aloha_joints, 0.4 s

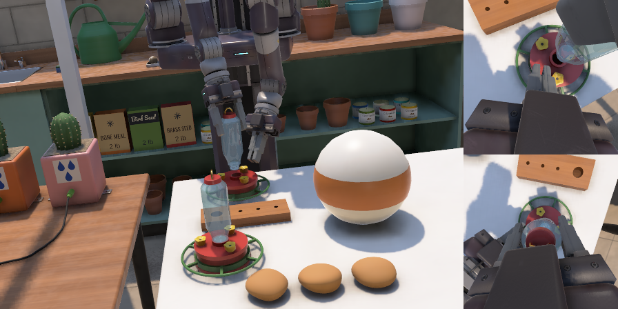R joints -33 36 32 92 -1 -7 0, 464 76 191, 38 25 -89, 55 -83 0, 56. L joints -3 54 40 105 -14 -59 -8, 426 123 91, 61 -25 -75, -38 -92 -1, 5. Torso joints 777. Camera 1797 337 616, -92 -19 -34, -16 98 -11
[-0.053, 0.938, 0.703, 1.832, -0.249, -1.036, -0.135, 0.05, -0.581, 0.634, 0.558, 1.600, -0.009, -0.120, 0.006, 0.60, 0.777]

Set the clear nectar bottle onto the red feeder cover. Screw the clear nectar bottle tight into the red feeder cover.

[-0.051, 0.937, 0.704, 1.834, -0.252, -1.037, -0.134, 0.08, -0.583, 0.654, 0.562, 1.588, -0.007, -0.132, 0.005, 0.52, 0.777]
